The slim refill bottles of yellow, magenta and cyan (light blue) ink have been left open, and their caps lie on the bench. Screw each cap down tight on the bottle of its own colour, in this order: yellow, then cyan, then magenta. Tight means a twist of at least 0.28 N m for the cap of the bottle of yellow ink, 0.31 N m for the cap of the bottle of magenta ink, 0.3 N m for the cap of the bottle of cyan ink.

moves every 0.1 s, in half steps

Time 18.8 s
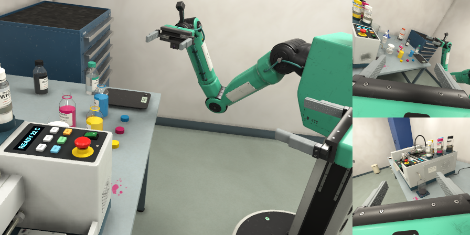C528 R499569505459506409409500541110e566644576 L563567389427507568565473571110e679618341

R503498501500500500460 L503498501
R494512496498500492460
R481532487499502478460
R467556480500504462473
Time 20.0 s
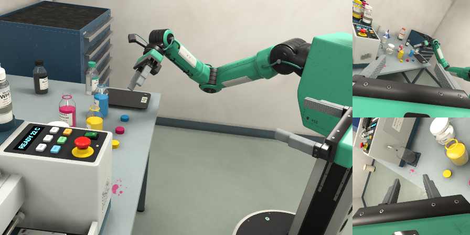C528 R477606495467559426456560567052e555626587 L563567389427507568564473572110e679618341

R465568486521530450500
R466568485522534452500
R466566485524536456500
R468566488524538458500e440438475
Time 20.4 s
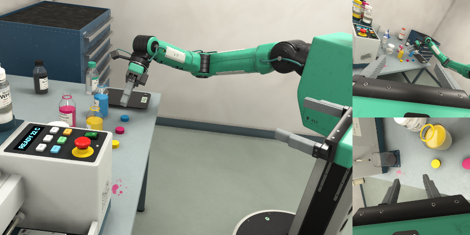C528 R469622491476580445496556583052e544610587 L563567389427507568564473572110e679618341

R472562491523540460500e444470456
R479558492525542464500e451498441
R487552495528544465500e457516432
R496542500529544469500
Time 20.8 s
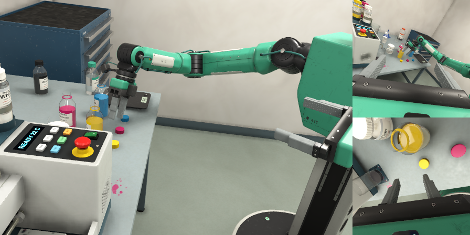C528 R464634491486594468536535586052e533608576 L563567389427507568564473571110e679618341

R500532504531544472500
R503520505531544477500
R507510506528542480500
R507502506525534486500e474490459
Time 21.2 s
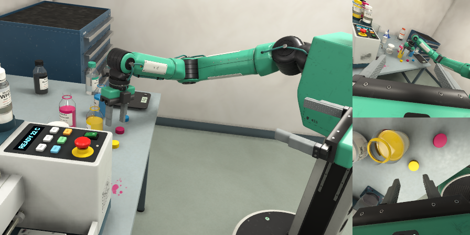C528 R464639492496600492566509575052e527610564 L563567389427507568564473572110e679618341

R505498506522526490500e477476473
R504496505513516494500e483480483
R505496502505508497500
hold
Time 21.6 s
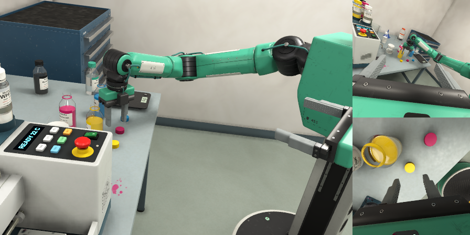C528 R464639493500600500574500568052e524606561 L563567389427507568564473572110e679618341

hold
R502498499
hold
hold
R504496500
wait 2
R502500499
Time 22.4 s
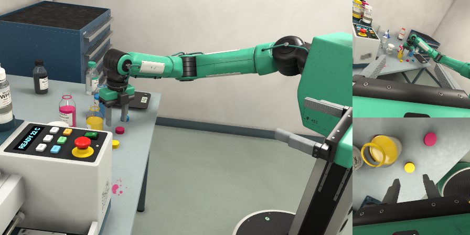C528 R465639493500600500573500568052e524606561 L563567389427507568564473571110e679618341

R502522499
R499546498
R497568499
R497576499
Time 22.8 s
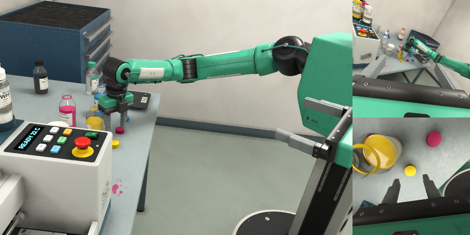C528 R464648492500600500573500568052e525609561 L563567389427507568564473571110e679618341

R498566501
R501552502
R503534501
R504522500
